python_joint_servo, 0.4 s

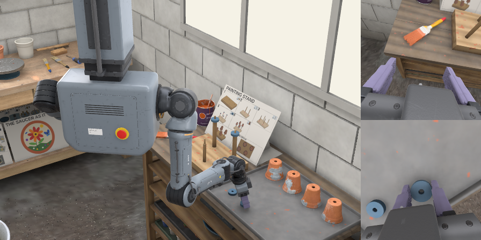R joints -18 -2 28 101 17 -74 34, 275 -491 893, 6 -25 -97, -97 -24 0, 41. L joints 38 -7 31 44 -41 -52 -36, 710 133 1020, 50 -58 -65, -76 -65 -1, 94. Torso joints 725. Base. Camera -1544 -476 2300, 87 13 -48, 14 -99 -1
right.servo_j([-0.315, -0.026, 0.485, 1.768, 0.288, -1.294, 0.586])
right.gripper.move(0.041)
left.servo_j([0.669, -0.124, 0.536, 0.767, -0.714, -0.911, -0.636])
left.gripper.move(0.094)
torso.move(0.725)
base.move(0.000, 0.000, 0.000)

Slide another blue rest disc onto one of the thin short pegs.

right.servo_j([-0.315, 0.081, 0.309, 1.919, 0.299, -1.448, 0.563])
right.gripper.move(0.031)
